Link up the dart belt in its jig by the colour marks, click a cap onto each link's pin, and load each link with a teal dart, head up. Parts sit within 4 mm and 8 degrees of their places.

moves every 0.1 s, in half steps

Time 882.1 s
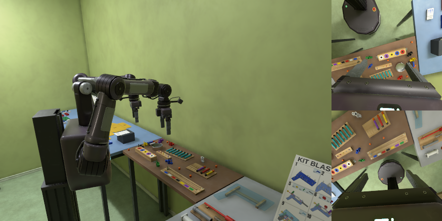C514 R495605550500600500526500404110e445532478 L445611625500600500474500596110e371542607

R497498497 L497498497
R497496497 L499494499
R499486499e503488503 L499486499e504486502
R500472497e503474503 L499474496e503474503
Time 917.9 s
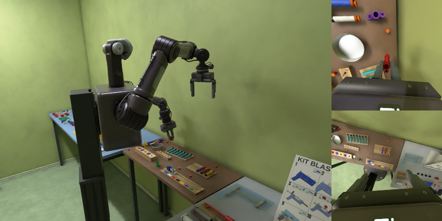C514 R548564561500600500582500442110e501499496 L504665669518598511591479535019e426561652

L505494387506584516500e524500502
L502496384506584516500e534498499
L502496384505584514500e545494496
L502496387505584514500e560492494
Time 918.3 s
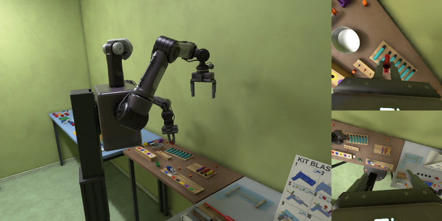C514 R548565561500600500582500442110e501500496 L505665644512599506595491471019e433560652

L502496387506584516500
L503496385505584514500
L502496384504584513500
L503494385504586510500e582490474
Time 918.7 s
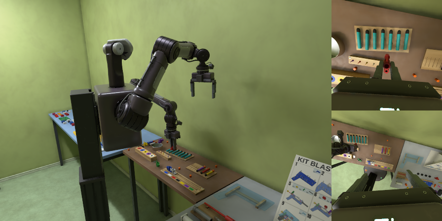C514 R548565561500600500582500442110e500500496 L506664623505600505565501424019e448558649

L503494385501586507500e583488467
L503496385498586507500e581490461
Re500504508 L503496385498586507500e585494451
L505494387500586508500
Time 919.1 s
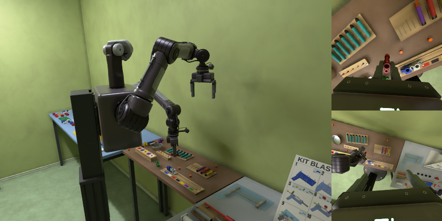C514 R548565561500600500582500442110e500500497 L507663595501600504495504400019e467556641

L505494384498584507500
L503498385498584507500
L504494393500580506500
L502496411500566506500
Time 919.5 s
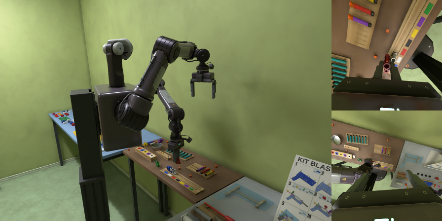C514 R548565561500600500582500442110e500500497 L509663570498600504436502423019e485555625

L501498434498552504500e541494441
L500512465499528501500
L499524490
L497524500500500500500
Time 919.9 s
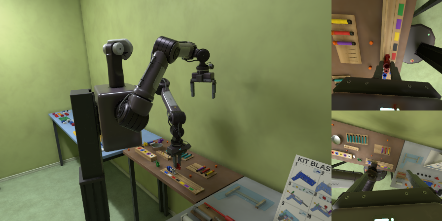C514 R548565561500600500582500442110e500500497 L509665561497600504419500441019e491556616

L499516501
L499510499
L499504499
L499502499
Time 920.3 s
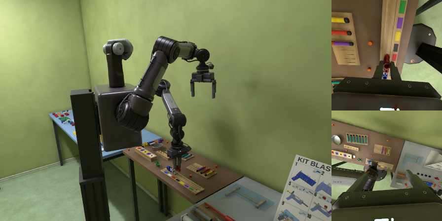C514 R548565561500600500582500442110e500500497 L509668561497600504419500441019e491558616

hold
hold
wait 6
L497500500
hold
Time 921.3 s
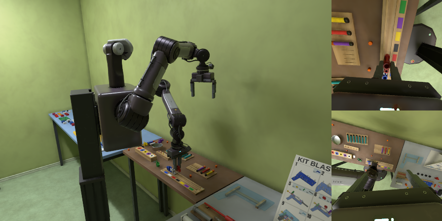C514 R548565561500600500582500442110e500500497 L509668561497600504419500441019e491558616

hold
hold
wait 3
L499508499501504499500
L499516499501506499500
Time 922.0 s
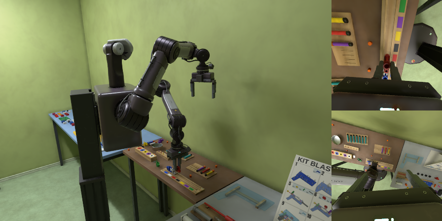C514 R548565561500600500582500442110e500500497 L509670561497600505418501442019e491558616

L499514499
L497506500
L497504503
L497504503
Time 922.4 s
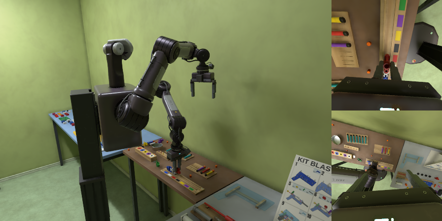C514 R548565561500600500582500442110e500500497 L509672562497600505418501443019e492560615

L497502500
L499504499
L499512499
L499518499500502500500
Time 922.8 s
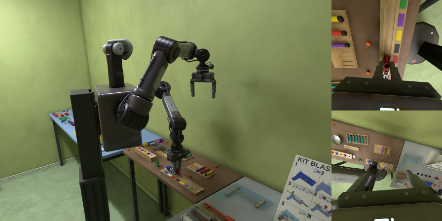C514 R548565561500600500582500442110e500500497 L509674562497600505418501443019e492561615

L499522499
L499520499
L499512499
hold
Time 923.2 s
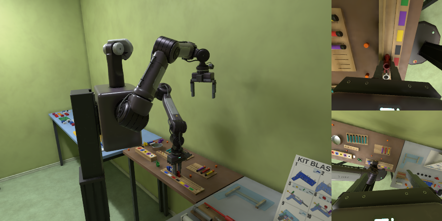C514 R548565561500600500582500442110e500500497 L509677562497600505417501444019e492563614

hold
hold
hold
L499500499500500500513
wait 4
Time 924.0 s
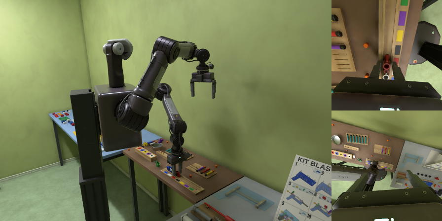C514 R548565561500600500582500442110e500500497 L509678562497600505417500444032e492564614

hold
L499490499
L499476499
L491462511499496499500
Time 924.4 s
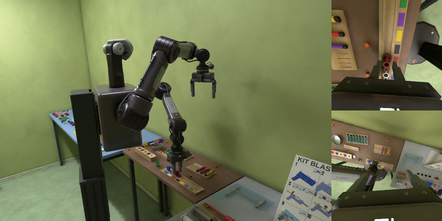C514 R548565561500600500582500442110e500500497 L508674562497600505418500443032e492562615

L479456536499492499503
L463464564500490500500
L448482586500488500500
L442496597499488499500e414502590
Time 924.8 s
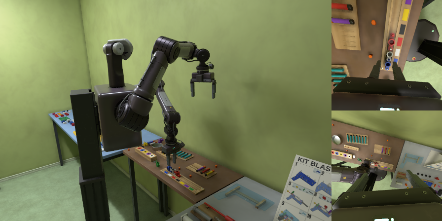C514 R548565561500600500582500442110e500500497 L499668577498600504423501437035e482556628

L441500598499488499500e396518593
L441500601500488500500e378522586
L439500599500488500500e364524574
L441500598500488500500e356524556
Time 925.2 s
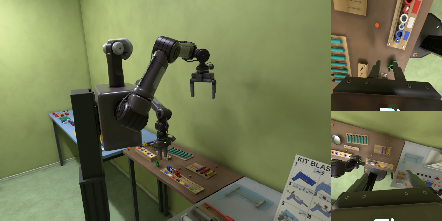C514 R548565561500600500582500442110e501499496 L486669599498600502429500430035e454561647

L442498600500486500500e351520539
L441498601500486500500e356508521
L441498598499488499500
L444498598500488497500
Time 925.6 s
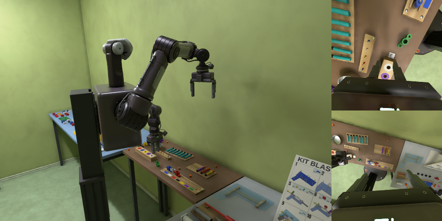C514 R548565561500600500582500442110e501499496 L474668622499600501436500424035e421563652

L442500600501488499500
L441498598500488500500
L441498598500488500500
L442498600500488500500e430506472
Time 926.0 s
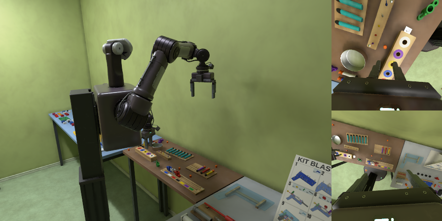C514 R548565561500600500582500442110e501500496 L460668644499600501443500418035e398563647

L442500600500488500500e443510474
L442498597500488500500
L444498595500488500500
L450498584500488500500
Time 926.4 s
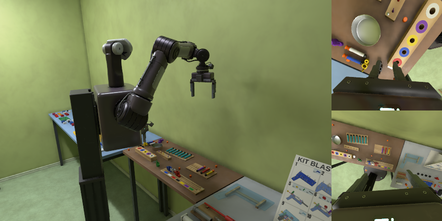C514 R548565561500600500582500442110e501500496 L448669666500600500451500413035e388565641

L461498566501492499500
L473504541501494499500
L488516517
L497520503
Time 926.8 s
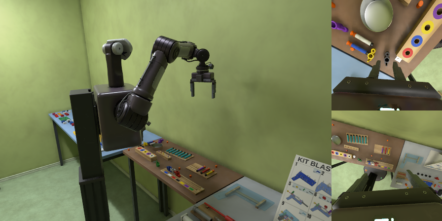C514 R548565561500600500582500442110e501500496 L443671674500600500454500411035e387564641

L500516497
L500508497
L500504497
hold
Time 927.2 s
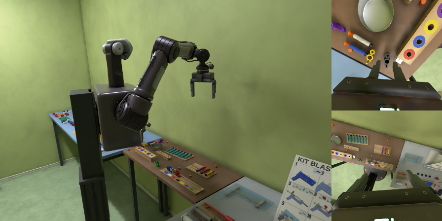C514 R548565561500600500582500442110e501500496 L443673674500600500454500411035e389564642

hold
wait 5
L499510496
L499524496
L499530499
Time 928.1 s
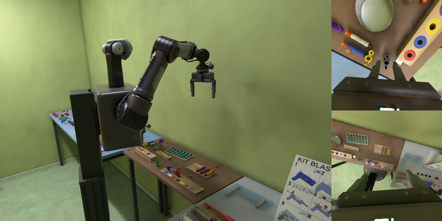C514 R548565561500600500582500442110e501500496 L443676673500600500454500411035e390564643

L499530499500500500478
L499518499
hold
hold
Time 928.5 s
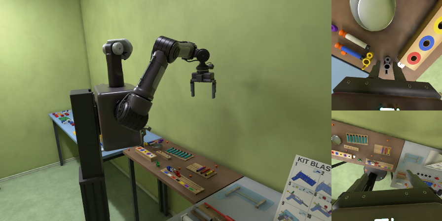C514 R548565561500600500582500442110e501500496 L443681674500600500454500411035e393564644

hold
hold
hold
hold
L500494497500500500492
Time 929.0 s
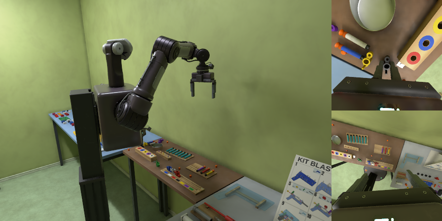C514 R548565561500600500582500442110e501500496 L443680674500600500454500411019e393564644

L500482497
L499466496500498500500
L502442490500484500500
L511426479500466500500
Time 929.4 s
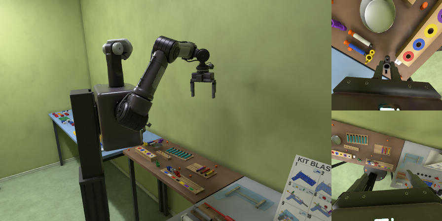C514 R548565561500600500582500442110e501500496 L444671672501600500462500407019e389563642

L529442446500450500500
L547470413499438501500
L558488398499436501500
L559494396500438500500
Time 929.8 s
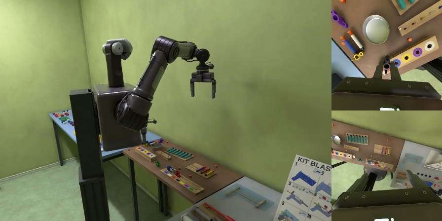C514 R548565561500600500582500442110e501500496 L455665654500600500506500400019e389563642

L558496395500438500500
L558496395500436500500
L558496395500436500500
L557496396500436500500
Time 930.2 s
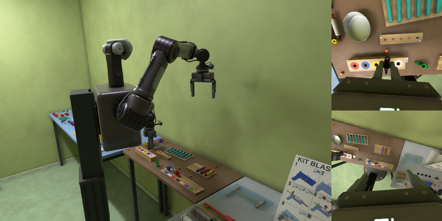C514 R548565561500600500582500442110e501500496 L467665634500600500546501411019e402563648

L557496396499436499500
L559496396499436499500e618498519
L558496395500436500500e635494511
L558494398500438500500e639496494
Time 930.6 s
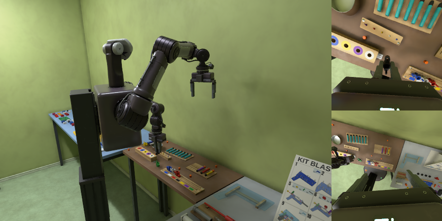C514 R548565561500600500582500442110e500500496 L482664609500600500585500447019e428563652

L557496396500438500500
L558496395500436500500
L558496395500436500500
L558496395500436500500
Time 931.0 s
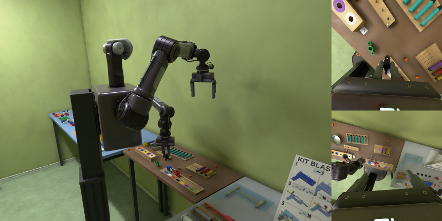C514 R548565561500600500582500442110e501499496 L493664589499600501599501486019e458565646

L558496395499436499500e612510429
L557496396499438499500e605492422
L556494399500440500500e592496417
L553494402500442500500e580498413
